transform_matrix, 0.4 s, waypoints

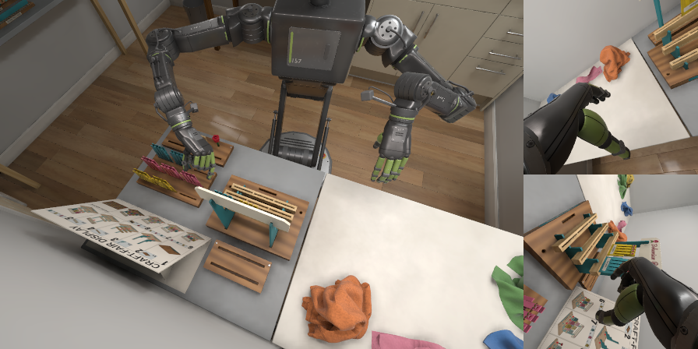R 566 -282 220, 63 -11 -77, 17 99 0, 44, tips 15 6 124, 15 88 125, 6 43 74, -10 40 66, -21 39 60. L 435 249 235, 0 0 -100, -100 0 0, 96, tips 15 12 123, 21 -106 124, 4 -106 125, -13 -107 122, -28 -104 102. Base. Camera 870 12 876, -45 -13 -88, -21 98 -3
right matrix: -0.754 0.170 0.634 0.566 0.130 0.985 -0.110 -0.282 -0.643 0.000 -0.766 0.220; gripper: 0.044; thumb: 0.015 0.006 0.124; index: 0.015 0.088 0.125; middle: 0.006 0.043 0.074; ring: -0.010 0.040 0.066; little: -0.021 0.039 0.060
left matrix: 0.000 -1.000 -0.003 0.435 -1.000 0.000 -0.001 0.249 0.001 0.003 -1.000 0.235; gripper: 0.096; thumb: 0.015 0.012 0.123; index: 0.021 -0.106 0.124; middle: 0.004 -0.106 0.125; ring: -0.013 -0.107 0.122; little: -0.028 -0.104 0.102
base: 0.000 0.000 0.000

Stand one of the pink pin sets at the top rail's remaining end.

right matrix: -0.756 0.171 0.632 0.531 0.130 0.985 -0.111 -0.361 -0.642 -0.002 -0.767 0.139; little: -0.022 0.039 0.059
left matrix: 0.000 -1.000 -0.002 0.435 -1.000 0.000 -0.002 0.249 0.002 0.002 -1.000 0.235
